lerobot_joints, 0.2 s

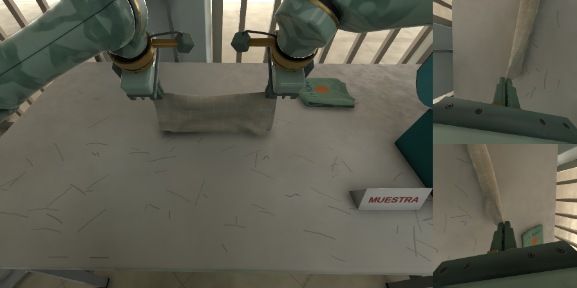R joints 135 29 -115 105 -117 79 -37, 599 -123 141, 44 -1 -90, 90 0 44, 2. L joints 94 31 -64 106 106 -127 19, 597 132 139, 44 -1 -90, -90 1 -44, 2. Torso joints 187. Base. Head 0 50. Camera 214 0 414, 64 0 -77, 0 -100 0
{"right_j1.pos": 134.7, "right_j2.pos": 29.2, "right_j3.pos": -114.7, "right_j4.pos": 104.9, "right_j5.pos": -116.5, "right_j6.pos": 79.3, "right_j7.pos": -36.6, "right_grip.pos": 2, "left_j1.pos": 94.5, "left_j2.pos": 31.2, "left_j3.pos": -63.9, "left_j4.pos": 106.4, "left_j5.pos": 105.8, "left_j6.pos": -126.9, "left_j7.pos": 19.2, "left_grip.pos": 2, "t1.pos": 187.3, "forward.pos": 0.0, "left.pos": 0.0, "turn_left.pos": 0.0, "pan.pos": 0.0, "tilt.pos": 49.9}

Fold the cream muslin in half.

{"right_j1.pos": 133.2, "right_j2.pos": 29.8, "right_j3.pos": -115.5, "right_j4.pos": 108.1, "right_j5.pos": -118.8, "right_j6.pos": 78.6, "right_j7.pos": -33.0, "right_grip.pos": 4, "left_j1.pos": 92.3, "left_j2.pos": 32.4, "left_j3.pos": -64.9, "left_j4.pos": 109.6, "left_j5.pos": 104.4, "left_j6.pos": -125.9, "left_j7.pos": 20.7, "left_grip.pos": 4, "t1.pos": 187.3, "forward.pos": 0.0, "left.pos": 0.2, "turn_left.pos": 0.0, "pan.pos": 0.1, "tilt.pos": 49.8}
